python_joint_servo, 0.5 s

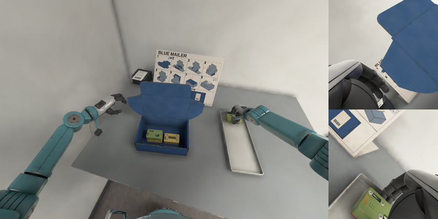R joints 51 41 -67 53 36 -27 44, 609 -410 27, 12 -2 -99, 98 -18 12, 45, tips 15 16 124, 21 75 125, 4 76 125. L joints 20 29 -14 85 86 -30 -56, 582 218 153, 53 -36 -77, -63 43 -64, 36, tips 15 -21 124, 21 -73 125, 4 -73 125. Torso joints 391. Base. Head 0 48. Camera 121 0 646, 67 0 -75, 0 -100 0
right.servo_j([0.884, 0.720, -1.167, 0.929, 0.632, -0.472, 0.771])
right.gripper.move(0.045)
right.move_thumb(0.015, 0.016, 0.124)
right.move_index(0.021, 0.075, 0.125)
right.move_middle(0.004, 0.076, 0.125)
left.servo_j([0.342, 0.503, -0.247, 1.479, 1.497, -0.522, -0.985])
left.gripper.move(0.036)
left.move_thumb(0.015, -0.021, 0.124)
left.move_index(0.021, -0.073, 0.125)
left.move_middle(0.004, -0.073, 0.125)
torso.move(0.391)
base.move(0.000, 0.000, 0.000)
head.move(0.002, 0.841)

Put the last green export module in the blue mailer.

right.servo_j([0.681, 0.871, -1.017, 1.438, 0.228, -0.660, 1.128])
right.gripper.move(0.030)
right.move_thumb(0.016, 0.036, 0.120)
right.move_index(0.020, 0.061, 0.122)
right.move_middle(0.005, 0.068, 0.123)
left.servo_j([0.343, 0.502, -0.247, 1.477, 1.499, -0.523, -0.988])
left.gripper.move(0.037)
left.move_thumb(0.015, -0.022, 0.124)
left.move_index(0.021, -0.072, 0.125)
left.move_middle(0.004, -0.072, 0.126)
